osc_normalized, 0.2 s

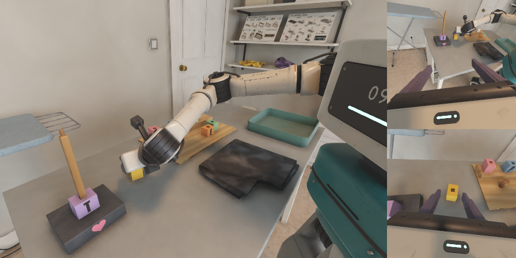R 597 -245 877, 47 -60 -64, -79 -62 0, 68. L 420 324 1052, 29 -82 -50, -80 -49 33, 128. Base. Camera 404 257 1254, 1 -90 -44, -100 -2 2

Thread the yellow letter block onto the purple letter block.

[-0.042, 0.039, -0.052, -0.003, 0.000, -0.051, -0.07, 0.000, 0.000, 0.000, 0.000, 0.000, 0.000, -1.00, 0.000, 0.000, 0.000]
